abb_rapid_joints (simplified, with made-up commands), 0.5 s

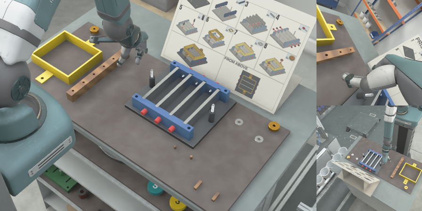R joints -9 48 121 -24 -13, 539 84 103, 0 -13 -99, 94 33 -5, 6, tips 67 20 114, 20 42 116, 5 40 64. Torso joints 836. Base. Camera -243 -623 1079, 52 42 -74, 63 -78 0
MoveAbsJ [-9.1,48.3,120.7,-24.0,-12.5], v10, fine, tool0;
g_MoveTo 6.0;
Set_thumb [67.1,19.9,113.5];
Set_index [19.8,41.6,115.8];
Set_middle [5.5,40.1,63.7];
Set_torso [835.7];
Set_base [0.0,0.0,0.0];

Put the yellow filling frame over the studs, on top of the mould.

MoveAbsJ [-22.9,50.5,112.0,-7.8,-42.2], v200, fine, tool0;
g_MoveTo 5.0;
Set_thumb [73.2,20.7,110.1];
Set_index [19.8,41.4,115.7];
Set_middle [5.3,39.7,63.9];
Set_base [0.0,-0.1,0.0];
